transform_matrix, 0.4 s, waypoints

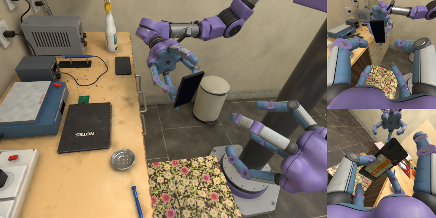R 571 -144 914, 8 96 -27, 99 -10 -8, 51, tips 0 -36 179, 117 0 177, 0 35 179, -124 0 174. L 555 81 937, 0 -96 -28, -71 -20 68, 105, tips 0 63 179, 63 0 179, 0 -62 179, -62 0 179. Camera 903 209 1264, -44 -58 -68, -84 54 8
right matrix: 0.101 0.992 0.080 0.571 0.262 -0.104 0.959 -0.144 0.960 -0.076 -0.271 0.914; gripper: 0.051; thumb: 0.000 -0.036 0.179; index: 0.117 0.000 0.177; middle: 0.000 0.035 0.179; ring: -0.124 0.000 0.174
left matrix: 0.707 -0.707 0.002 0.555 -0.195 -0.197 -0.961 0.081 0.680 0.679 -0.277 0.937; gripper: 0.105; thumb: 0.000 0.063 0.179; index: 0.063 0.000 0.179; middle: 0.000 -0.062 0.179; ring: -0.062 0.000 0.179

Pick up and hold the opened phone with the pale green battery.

right matrix: 0.021 1.000 0.021 0.558 -0.154 -0.017 0.988 -0.051 0.988 -0.024 0.153 0.910; gripper: 0.037; thumb: 0.000 -0.020 0.171; index: 0.117 0.000 0.176; middle: 0.000 0.010 0.167; ring: -0.130 0.000 0.170
left matrix: 0.708 -0.707 0.002 0.553 -0.195 -0.198 -0.961 0.043 0.679 0.679 -0.277 0.933; thumb: 0.000 0.062 0.179
